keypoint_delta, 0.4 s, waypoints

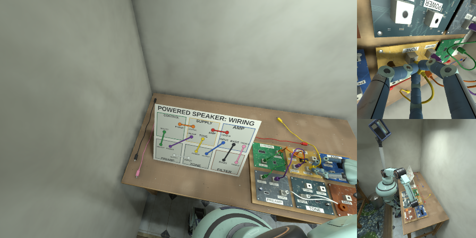R 616 690 177, -57 76 32, -67 -65 37, 3, tips 0 -5 143, 11 5 145, -11 5 146. Base. Camera 754, 0 84 54, 100 0 0

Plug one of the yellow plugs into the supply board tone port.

R499509501506506496494494503t500505497i468491477m532491477 B500500500
